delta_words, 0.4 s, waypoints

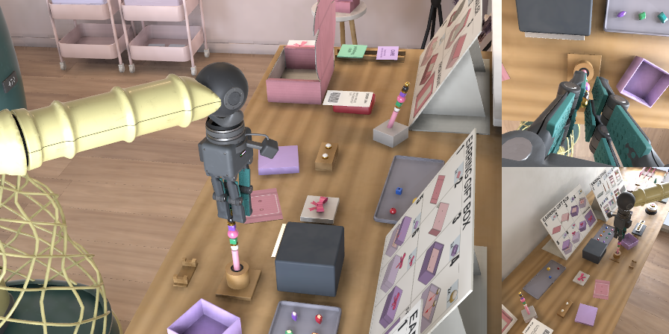R -92 762 1054, 0 100 -1, -46 -1 -89, 11. Camera 945, -5 54 84, 100 8 0

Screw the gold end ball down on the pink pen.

R left 2 near 3 cw 21 close 1
